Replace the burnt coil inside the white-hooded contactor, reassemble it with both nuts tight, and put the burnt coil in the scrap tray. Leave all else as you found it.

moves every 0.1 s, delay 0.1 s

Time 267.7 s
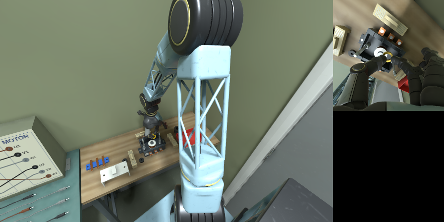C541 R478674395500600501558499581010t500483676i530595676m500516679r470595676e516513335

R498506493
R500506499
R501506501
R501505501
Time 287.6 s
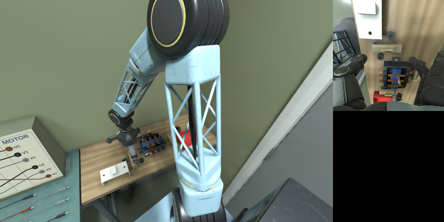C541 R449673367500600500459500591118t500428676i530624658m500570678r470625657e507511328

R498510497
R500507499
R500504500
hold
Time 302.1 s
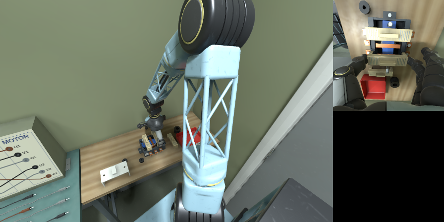C541 R483675394500600500459500591098t500436676i530595676m500557678r470595676e522514337

R500505500
R500505500
R500505500
R500504500
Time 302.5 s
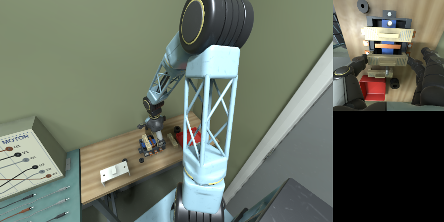C541 R483677394500600500459500591098t500436676i530595676m500557678r470595676e523515339

hold
R500501500
hold
hold
R500500500t500536496m500448487r500499500
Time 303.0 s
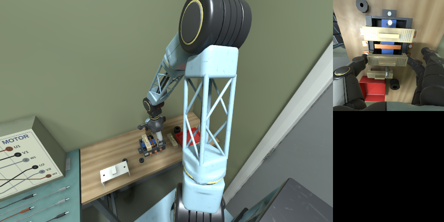C541 R483678394500600500459500591099t500435676i530595676m500557678r470595676e522515340

R500499500t500512500m500481499r500499500
Rt500499500m500500501r500501500
Rr500501500
Rt500499500m500500501
R500498500m500499500
R500487500t500498501m500502500
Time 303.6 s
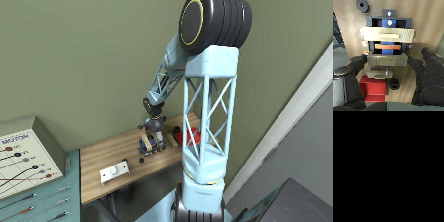C541 R483678394500600501459500591104t500433676i530595676m500560679r470596676e522515339

R501476500t500493501i500510495m500507499r500509495
R506476501t500490500i500518490m500511499r500517490
R515486502t500493499i500519489m500508499r500522486
R529498505i500516489r500518488
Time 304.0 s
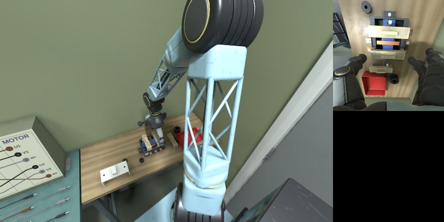C541 R484670395500600501459499591119t500425677i530607670m500568678r470607670e523512333

R541504507t500500499i500513490m500501500r500512491
R548509508t500501500r500507494
R548512508t500502500i500506495
R537513506t500503500r500505496
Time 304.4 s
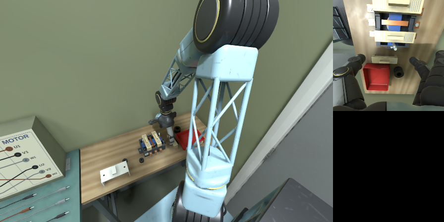C541 R500672397500600500459500591123t500424676i530623659m500570678r470621661e528512331

R524512503t500503500
R510510502r500503497
R503508501
R500504500500500500500
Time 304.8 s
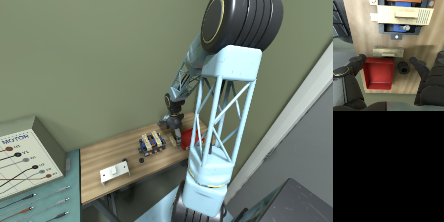C541 R509677398500600500459500591120t500427676i530624657m500570678r470624657e533513335

hold
hold
hold
R499506499
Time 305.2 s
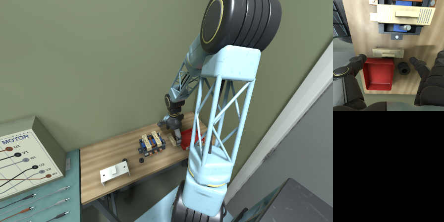C541 R509677398500600500459500591119t500427676i530624657m500570678r470624657e533514336

R500513499499500499500
R500519499e502509518
R500520500e502509519
R500518499
